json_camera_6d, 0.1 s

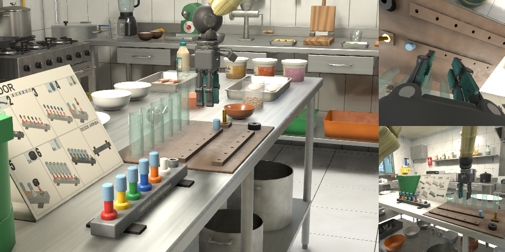R 54 -80 1855, 1 97 23, -33 22 -92, 41. Base. Camera 1388, -1 -97 -24
{"arm": {"position": [0.054, -0.080, 1.855], "rotation": [0.944, 0.067, -0.324, -0.331, 0.217, -0.918], "gripper": 0.041}, "base": [0.000, 0.000, 0.000]}

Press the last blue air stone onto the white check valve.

{"arm": {"position": [0.069, -0.087, 1.906], "rotation": [0.943, 0.068, -0.325, -0.332, 0.226, -0.916], "gripper": 0.041}, "base": [0.000, 0.000, 0.000]}
